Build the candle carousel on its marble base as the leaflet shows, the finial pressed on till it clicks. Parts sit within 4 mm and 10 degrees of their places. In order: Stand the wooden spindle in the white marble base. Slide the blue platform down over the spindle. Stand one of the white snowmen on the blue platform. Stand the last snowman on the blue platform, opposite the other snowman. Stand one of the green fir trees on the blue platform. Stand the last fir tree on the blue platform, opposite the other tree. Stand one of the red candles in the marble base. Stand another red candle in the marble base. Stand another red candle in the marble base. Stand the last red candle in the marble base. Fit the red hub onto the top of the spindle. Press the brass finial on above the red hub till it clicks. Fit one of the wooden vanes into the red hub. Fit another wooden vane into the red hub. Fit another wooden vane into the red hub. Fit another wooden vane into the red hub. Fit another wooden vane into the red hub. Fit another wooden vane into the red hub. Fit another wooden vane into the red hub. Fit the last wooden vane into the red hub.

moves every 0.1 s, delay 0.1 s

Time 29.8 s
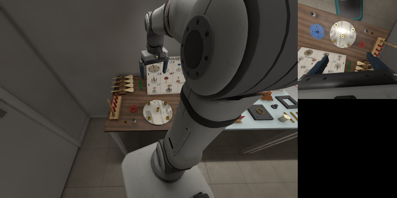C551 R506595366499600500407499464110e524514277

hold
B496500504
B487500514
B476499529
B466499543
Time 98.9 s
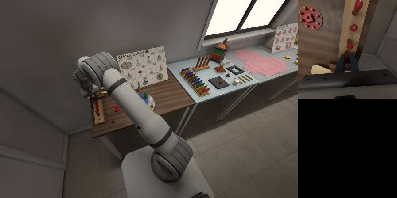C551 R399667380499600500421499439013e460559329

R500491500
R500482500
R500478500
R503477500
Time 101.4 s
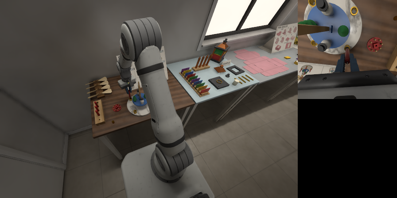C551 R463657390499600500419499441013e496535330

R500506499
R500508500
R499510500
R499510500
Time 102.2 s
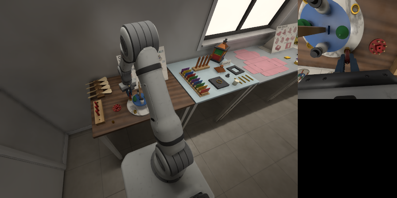C551 R463663390499600500419499441013e494537333

R500501500500500500517
hold
hold
R500500500
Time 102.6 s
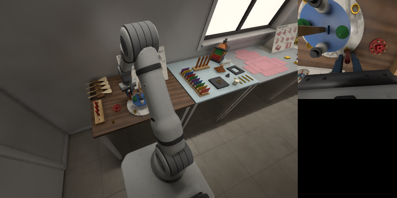C551 R463663390499600500419499441028e494538333

hold
hold
R500492500
R500477500
R492468495500501500500
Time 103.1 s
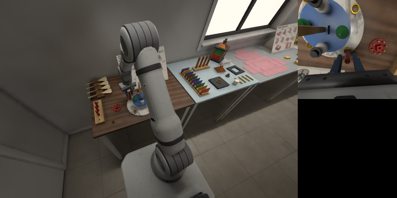C551 R463662390499600500419499441030e495537332

R479471488500504500500
R465480481500506500500
R456487476500506500500
R451493471500506500500
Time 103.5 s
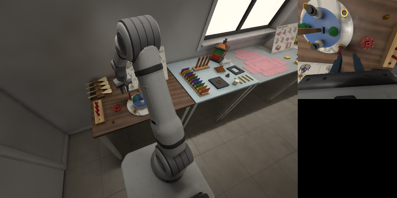C551 R455651385499600500416499446030e494532325

R446499469500506500500
R443504470500506500500
R442507471500506500500
R445509474500505500500
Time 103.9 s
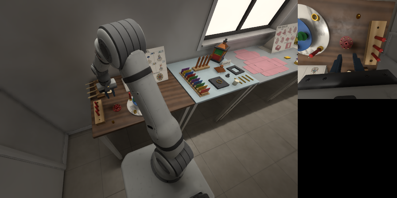C551 R432650373500600501411500453030e483534319

R450510479500505501500
R460511485500505501500
R472511490
R484508495499502500500
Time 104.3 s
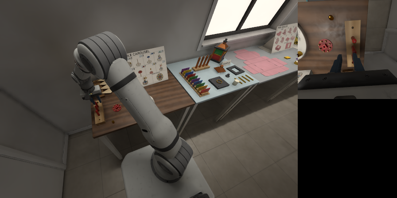C551 R411654363500600501408500461030e471540317

R494503498
hold
hold
hold
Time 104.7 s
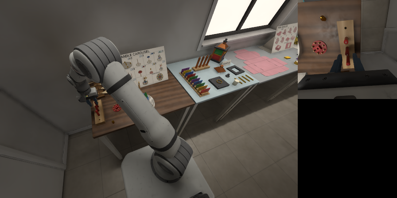C551 R407656361500600500407500462030e468543317

R500511501500500501500
R500521501
R500522500
R500518500
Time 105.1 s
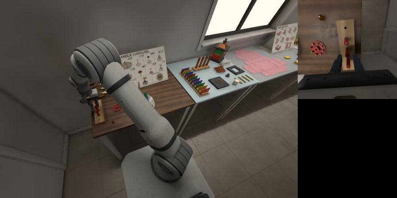C551 R407661362499600500407499462030e466544318

R500514500
R500511500
R500506500
hold
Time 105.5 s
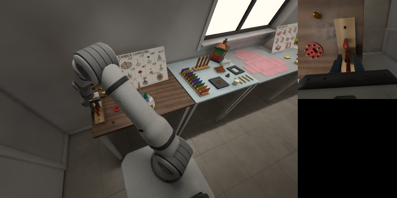C551 R407667362500600500407499462030e464548320

hold
R500500500500500501479
hold
hold
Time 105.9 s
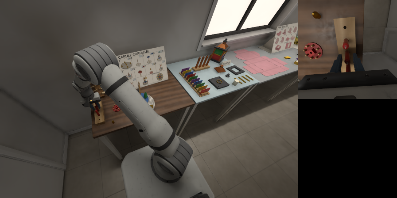C551 R407668362499600500407499463030e464548320

hold
hold
hold
R500498499
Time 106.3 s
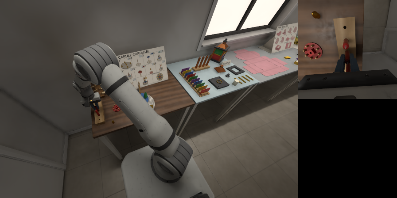C551 R407668362499600500407499463013e464548320

R500490499500500500495
R500482500
R500478500
R504478500
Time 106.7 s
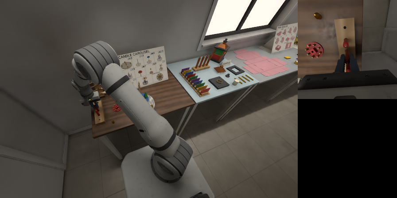C551 R407664361499600500407499462013e466546319

R520479499500502500500
R540481498500504499500
R555484498500506499500
R562488497500506500500
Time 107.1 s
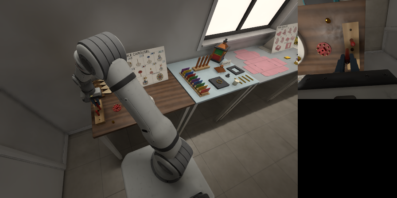C551 R415655361499600500406499465013e474538316

R565492496500507500500
R566495495500507499500
R565500495500507499500
R563505496500508500500
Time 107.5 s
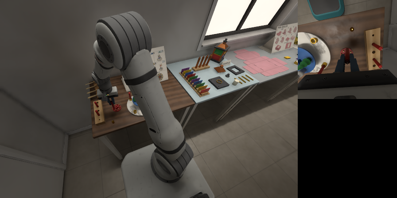C551 R443651360498600500403498475013e490527312

R558508498500508500500
R551510500500507499500
R538509502500505499500
R526507502500504499500
